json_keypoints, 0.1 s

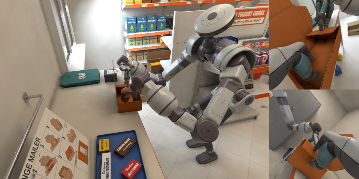R 742 -114 888, 20 66 -73, -8 75 65, 21, tips 22 29 153, 22 86 154, 9 54 86. L 762 59 823, 0 -1 -100, -68 73 -1, 26, tips 21 -25 153, 22 -90 155, 9 -54 93. Base. Camera 915 1000 1509, -18 -84 -52, -97 23 -3
{"right": {"points": [717.6, -193.2, 975.8, 743.3, -129.8, 875.1, 739.9, -99.1, 901.8], "thumb": [21.7, 28.7, 152.8], "index": [22.5, 86.0, 154.0], "middle": [8.8, 54.0, 85.8]}, "left": {"points": [762.2, 60.2, 943.0, 746.5, 75.5, 822.7, 778.2, 41.6, 823.2], "thumb": [21.4, -25.3, 152.7], "index": [21.9, -89.9, 154.5], "middle": [8.8, -54.3, 93.2]}, "base": [0.0, 0.0, 0.000]}

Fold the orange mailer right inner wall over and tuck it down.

{"right": {"points": [718.9, -176.9, 980.1, 746.4, -127.5, 872.9, 744.5, -98.6, 891.2], "thumb": [21.7, 34.4, 152.8], "index": [22.5, 83.7, 153.9], "middle": [8.8, 54.6, 86.8]}, "left": {"points": [762.4, 61.0, 926.9, 744.7, 78.0, 806.7, 779.4, 40.8, 807.1], "thumb": [21.4, -21.1, 153.4], "index": [21.9, -89.7, 155.1], "middle": [8.7, -54.3, 93.3]}, "base": [0.1, -0.1, 0.000]}
